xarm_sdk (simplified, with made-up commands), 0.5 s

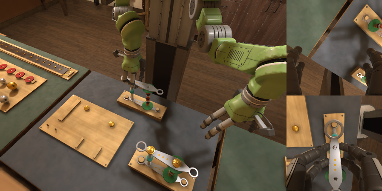R 337 2 1031, 0 2 -100, -100 1 0, 14, tips 18 -14 146, 18 16 146, -18 20 146, -18 -17 146. L 421 395 1081, 0 0 -100, 59 -81 0, 126, tips 18 74 147, 18 -74 147, -18 -74 147, -18 74 147. Base. Camera 768 258 1540, -57 -28 -77, -45 89 1
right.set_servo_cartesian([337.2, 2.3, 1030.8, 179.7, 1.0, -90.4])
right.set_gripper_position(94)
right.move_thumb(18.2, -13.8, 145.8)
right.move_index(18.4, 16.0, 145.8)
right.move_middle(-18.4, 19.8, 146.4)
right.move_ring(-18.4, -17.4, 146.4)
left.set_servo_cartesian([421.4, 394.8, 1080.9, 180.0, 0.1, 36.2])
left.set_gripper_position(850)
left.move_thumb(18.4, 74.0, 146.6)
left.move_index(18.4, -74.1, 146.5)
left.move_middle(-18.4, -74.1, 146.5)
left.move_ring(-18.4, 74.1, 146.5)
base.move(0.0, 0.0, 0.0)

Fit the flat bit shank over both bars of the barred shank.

right.set_servo_cartesian([337.0, 2.6, 1030.2, 179.7, 1.1, -90.4])
right.set_gripper_position(806)
right.move_thumb(18.2, -68.9, 148.8)
right.move_index(18.4, 69.2, 148.0)
right.move_middle(-18.4, 70.0, 148.5)
right.move_ring(-18.4, -68.0, 148.9)
left.set_servo_cartesian([421.4, 394.7, 1081.0, 180.0, 0.1, 36.2])
